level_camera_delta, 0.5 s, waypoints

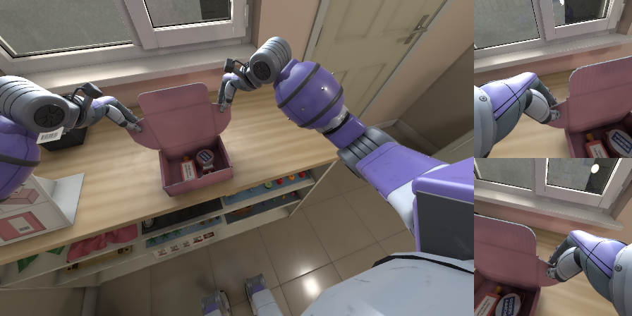R -49 341 450, -40 91 -11, -26 0 97, 1, tips 15 35 124, 21 52 125, 4 51 125, -13 54 122. L -290 342 363, 38 91 18, 43 0 -90, 4, tips 15 -35 125, 21 -53 126, 4 -54 126, -12 -55 122. Base. Head -18 54. Camera 1389, 0 81 59, 100 0 0

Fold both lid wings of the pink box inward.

R501502494497525501499t502517494i499492497m501494497r501492499 L504502495498476498496t501484495i500511496m500506498r500505499 B500500500
